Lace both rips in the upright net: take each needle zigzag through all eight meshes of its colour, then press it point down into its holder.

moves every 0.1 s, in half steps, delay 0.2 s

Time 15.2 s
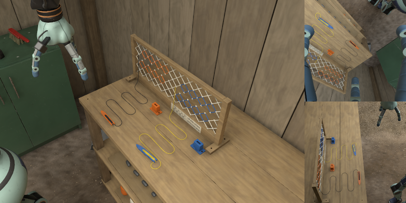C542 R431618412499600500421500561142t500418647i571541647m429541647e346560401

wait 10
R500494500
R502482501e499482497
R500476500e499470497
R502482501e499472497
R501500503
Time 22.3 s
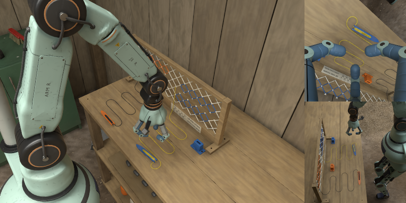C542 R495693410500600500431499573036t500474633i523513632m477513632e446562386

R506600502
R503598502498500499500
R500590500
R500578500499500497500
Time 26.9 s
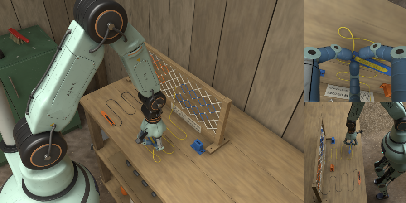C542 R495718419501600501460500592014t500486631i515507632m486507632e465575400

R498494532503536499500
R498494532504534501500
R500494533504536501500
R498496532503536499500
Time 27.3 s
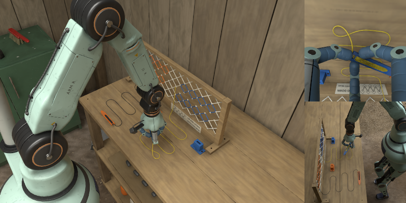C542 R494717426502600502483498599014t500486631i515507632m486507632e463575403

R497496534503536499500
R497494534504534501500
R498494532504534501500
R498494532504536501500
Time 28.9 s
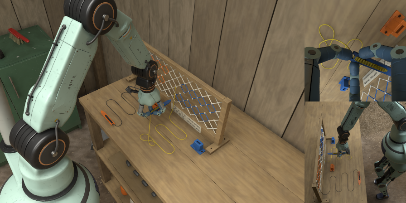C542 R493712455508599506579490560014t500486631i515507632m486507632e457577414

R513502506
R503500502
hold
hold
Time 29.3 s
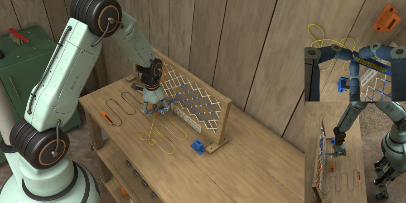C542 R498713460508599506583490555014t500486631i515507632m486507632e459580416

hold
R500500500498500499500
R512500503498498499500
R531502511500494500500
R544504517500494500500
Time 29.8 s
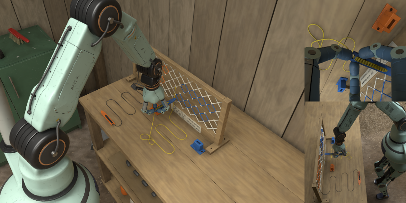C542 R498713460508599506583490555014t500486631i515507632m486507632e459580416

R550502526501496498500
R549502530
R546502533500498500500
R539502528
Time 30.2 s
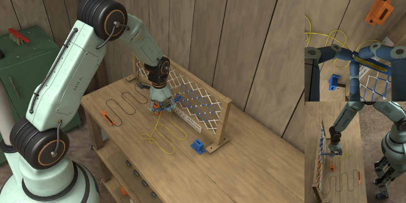C542 R506713464509599506581489558014t500486631i515507632m486507632e463584418

R530504520
R520504513501500498500
R512502508
R505500503
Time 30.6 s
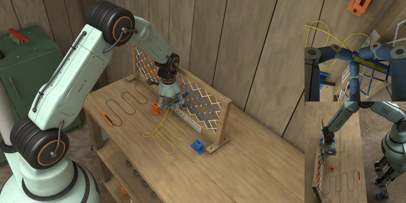C542 R515714470508599506580490559014t500486631i515507632m486507632e468590421

hold
hold
R501500503
hold
R502502501
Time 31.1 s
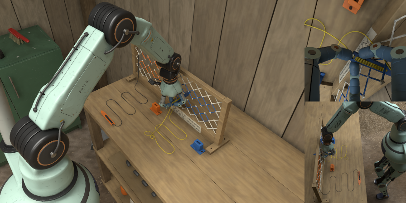C542 R516714471509599506580489559014t500486631i515507632m486507632e468591421

hold
R500500500
hold
hold
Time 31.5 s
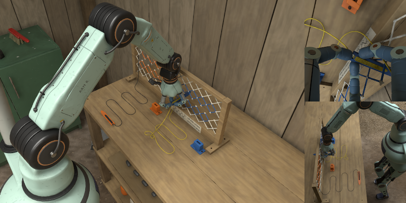C542 R517715471509599506580489559014t500486631i515507632m486507632e468591422

Rt500500499i495499498m504499498
Rt500496501i500502499m500502500
Rt500493501i503503500m497504501
Rt500494502i503504500m496504501
Rt500496501i503503501
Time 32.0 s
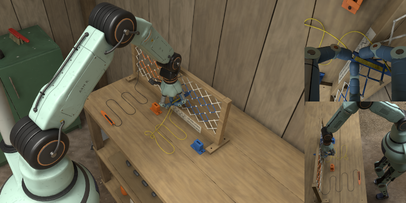C542 R516715471509599506580489559015t500486631i515507632m486507632e468591422

hold
Ri501500500
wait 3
R492488494
R482474488
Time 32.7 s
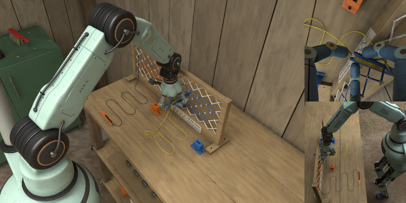C542 R516715471509599506580489559027t500479633i518510633m481511633e468591422

R479462484
R483460486
R488468492
R492476494
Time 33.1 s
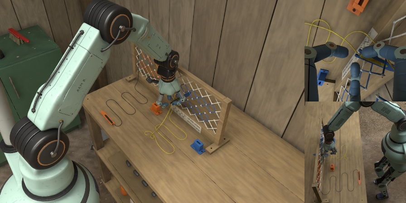C542 R514711470509599506580489559027t500479633i518510632m481511633e465586419

R495488497
hold
hold
hold
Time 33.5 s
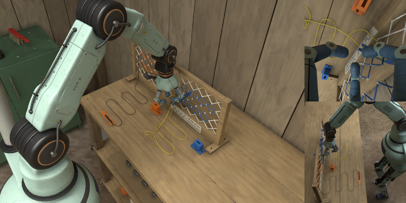C542 R512704468509599506580489559027t500479633i518510632m481511633e463582416

hold
Rt500497502i496498501m504498501
hold
Rt500498502i496498501m504498501
Ri496498501m504498501
Ri496498501m504498501
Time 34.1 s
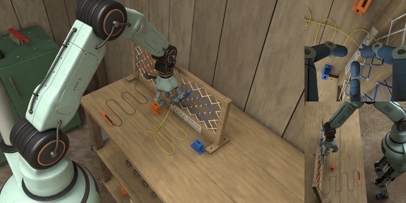C542 R512704468509599506580489559025t500477634i516509633m483510634e463582416

Rm504498501
Ri498499502m502499502
Ri500500502m500500502
Rt500500501i501500503m499500503
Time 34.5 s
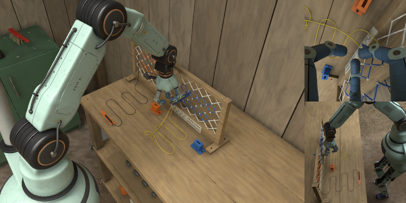C542 R512704468509599506580489559018t500476635i512507635m488507635e463582416

Ri502501503m498501503
Rt500499501
Ri502501503m498501503
R498494499i502501503m498501503
R490472493500494500500m498501502
R481444485500484500500i502502502m497501502
R481410485500466500500i502502502m497501502
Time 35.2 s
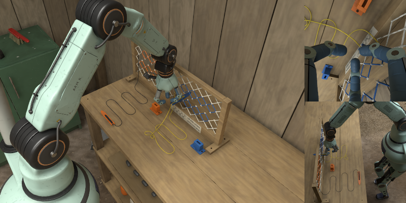C542 R511703467509599506580489559023t500476636i515508641m485509641e462582416

R489390491497450501500t500500501i503502503
R503392499496432502500t500498503m498501502
R516404508494416501500t500496505i502501502m498502502
R529418517493404500500t500496505i503501502m498502502
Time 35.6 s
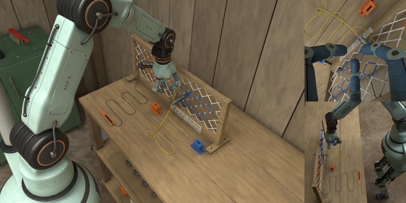C542 R508682465507599508558489581027t500476637i518511643m482510643e455573408

R538432523490394501500t500495505m498502502
R546446528490390501500t500494504i502501502m498501502
R550460533494390498500t500494504
R554478538495390497500t500495503
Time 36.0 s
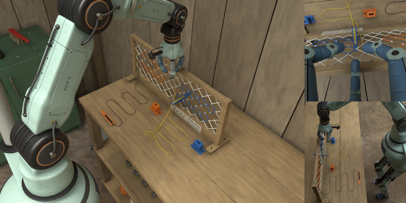C542 R515665469500600505487495599035t500470643i520512646m480512645e456573407

R558492543496390495500
R559502544496390495500
R559510541498390496500
R552526534499390497500
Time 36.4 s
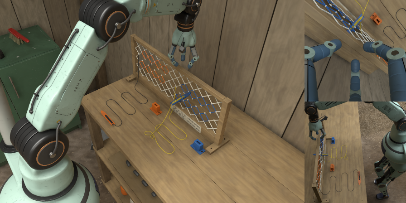C542 R527661477499600501418499557041t500464647i521512647m479512647e465583415

R541544525499392497500
R531564515500408500500
R519580510501428503500
R511600505498454506500
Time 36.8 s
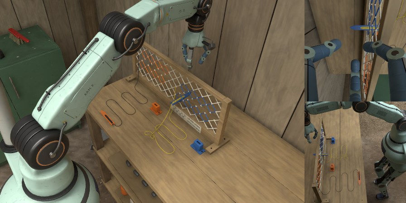C542 R536666484499600499401499488041t500464647i521512647m479512647e474599424

R502614501493476510500
R498614499492486512500
R498606499495490511500
R498578499496492509500
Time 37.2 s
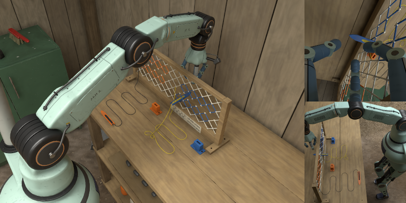C542 R539688485494600496413493451041t500464647i521512647m479512647e480612428

R497546498497494505500
R498520499
hold
R500498500500500500500
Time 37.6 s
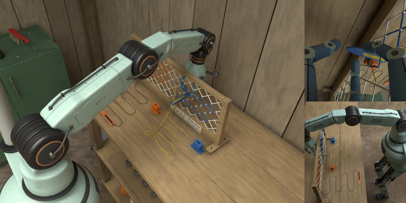C542 R538705484487599492417485446041t500464647i521512647m479512647e483626431

hold
R500502500
R495512504
R492520509
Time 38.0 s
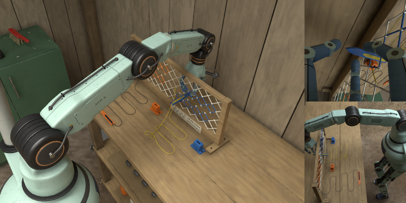C542 R538706484487599492417485446041t500464647i521512647m479512647e484626431

R493520507
R498516503
hold
hold
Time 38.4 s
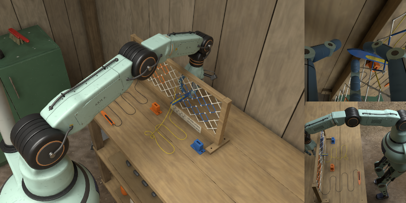C542 R536710486487599492417485446041t500464647i521512647m479512647e483628432

R500500500
hold
Ri496498501m504498501
hold
Ri496498501m504498501
Ri495497500m504497500
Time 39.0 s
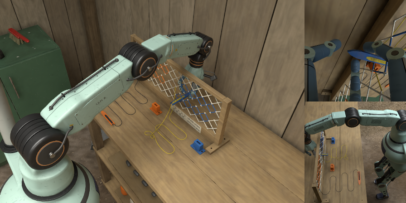C542 R537710486487599492417485446040t500464647i521512647m479512647e483628432

Ri495497500m505497500
Ri494497499m505497499
Ri494496498m506497499
Ri492496497m507497498
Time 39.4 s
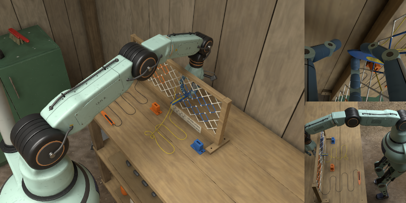C542 R537710486487599492417485446034t500464647i517510648m483510648e483628432

Ri493497498
Ri493499498m507499498
hold
hold
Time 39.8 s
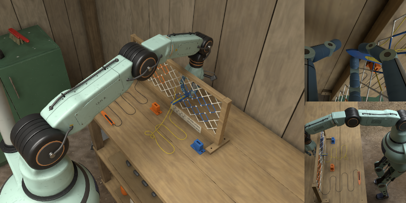C542 R537710486487599492417485446030t500464647i515506648m485507648e483628432

R506488502501502498500
R512474503503504495500
R519466510507504490500
R528464516509502487500
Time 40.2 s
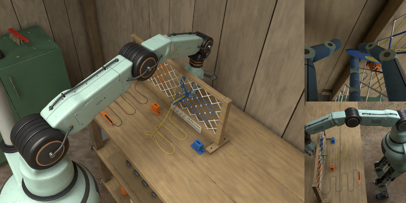C542 R537709486488599492417485446030t500464647i515507648m485507648e483628432

R534460520511502483500
R538452523512502482500
R534438513511500483500
R531426501507500486500
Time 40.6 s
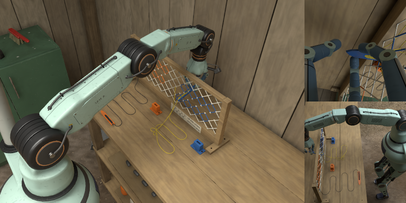C542 R542703488495600497415495447030t500464647i515507648m485507648e483624431

R525414491506500487500
R520410484506500492500
R515410484504500493500
R511424483503500495500
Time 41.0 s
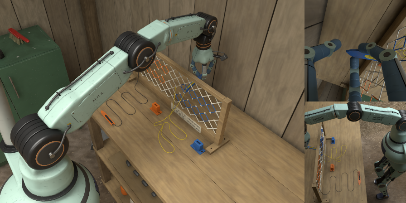C542 R550686490508600505415510448030t500464647i515507648m485507648e481615428

R501468488500500500500
R492512494497500505500
R491534499496500507500
R491532499496500507500
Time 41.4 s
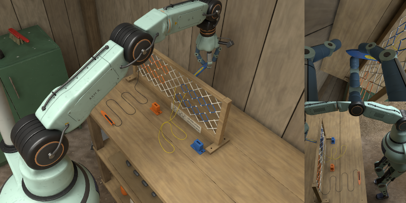C542 R553670487512599508416515448030t500464647i515507648m485507648e480608425

R494520498
hold
hold
hold
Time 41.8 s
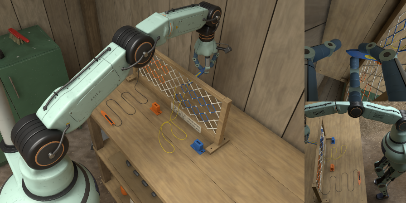C542 R551677487508600505415509448030t500464647i515507648m485507648e481611426

hold
hold
R502500501
hold
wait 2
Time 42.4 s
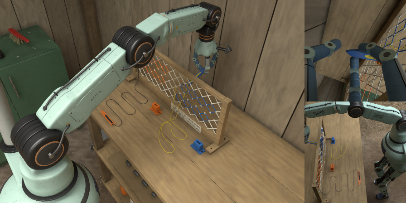C542 R551677487508600505415509448030t500464647i515507648m485507648e481611426

hold
R491512492498500503500
R483522486496500507500
R479526484493500510500
R477530485491500513500
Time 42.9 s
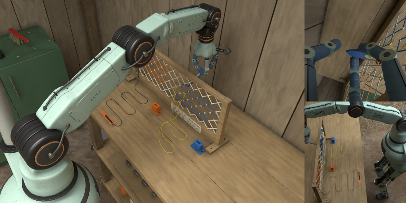C542 R550678486506600504415508448030t500464647i515507648m485507648e481611426

R477532485491500518500
R475532483491500518500
R477530485491500513500
R480526487493500510500
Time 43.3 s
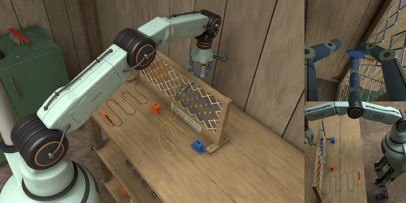C542 R544685482495600497415494448030t500464647i515507648m485507648e482613426

R487524491496500507500
R493520496498500503500
R497514498
R498510499
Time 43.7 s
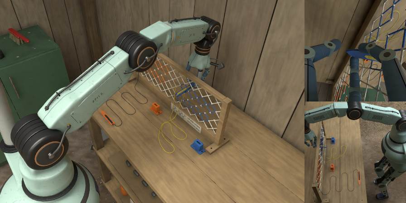C542 R540691479489599493415487448030t500464647i515507648m485507648e483615427

hold
hold
hold
Ri504502500m496502500
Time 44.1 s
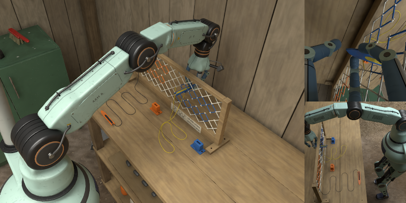C542 R540693479488599493416486448030t500464647i515507648m485507648e483616427

hold
hold
Ri504503499m496503499
Ri504503499m497503499
Ri503503499
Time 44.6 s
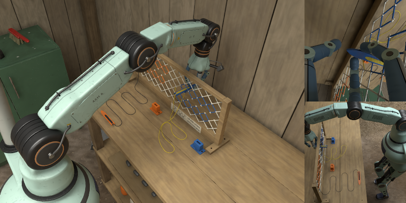C542 R540693479488599493416486448035t500464647i518508648m481509648e483616427

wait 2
Ri500501500
hold
Rm500501499
hold
R500496500
R505468503501502498500
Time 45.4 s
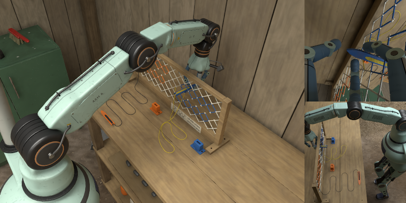C542 R540693479488599493416486448040t500464647i521512647m479512647e483616427

R510436507504506493500
R508412506506516487500
R502402501508530484500
R489408495507556486500
